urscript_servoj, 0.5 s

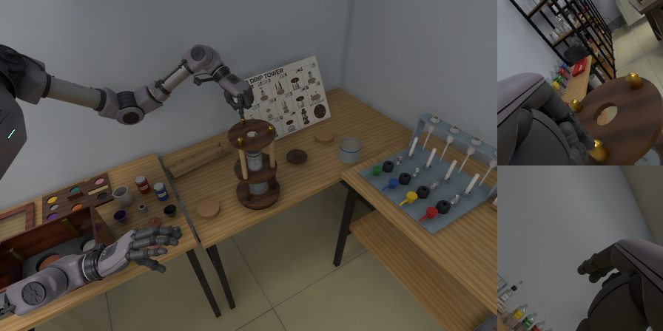R joints -35 12 138 145 8 -149, 403 -184 340, 87 -8 -49, 50 20 84, 96, tips 15 -12 123, 26 105 124, 5 106 125, -16 106 122, -40 102 103. L joints 37 22 83 60 -84 -44, 640 306 350, 17 -19 -97, -62 74 -26, 0, tips 21 -44 81, 20 -47 124, 5 -43 74, -11 -40 66, -27 -37 59. Torso joints 549. Base. Camera 593 -565 925, 4 73 -69, 99 -14 -10
servoj([-0.6103, 0.2086, 2.4078, 2.5377, 0.1400, -2.5952]) # right
rq_move(0) # right
set_thumb([0.015, -0.012, 0.123]) # right
set_index([0.026, 0.105, 0.124]) # right
set_middle([0.005, 0.106, 0.125]) # right
set_ring([-0.016, 0.106, 0.122]) # right
set_little([-0.040, 0.102, 0.103]) # right
servoj([0.6376, 0.3924, 1.4520, 1.0448, -1.4724, -0.7710]) # left
rq_move(255) # left
set_thumb([0.021, -0.044, 0.081]) # left
set_index([0.020, -0.047, 0.124]) # left
set_middle([0.005, -0.043, 0.074]) # left
set_ring([-0.011, -0.040, 0.066]) # left
set_little([-0.027, -0.037, 0.059]) # left
set_torso([0.549])
set_base([0.000, 0.000, 0.0000])

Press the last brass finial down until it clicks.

servoj([-0.6256, 0.2202, 2.4248, 2.5095, 0.1503, -2.5626]) # right
servoj([0.5828, 0.3877, 1.4606, 1.0365, -1.4537, -0.7868]) # left
set_index([0.021, -0.048, 0.125]) # left
set_middle([0.005, -0.043, 0.075]) # left
set_little([-0.027, -0.037, 0.060]) # left
set_torso([0.546])
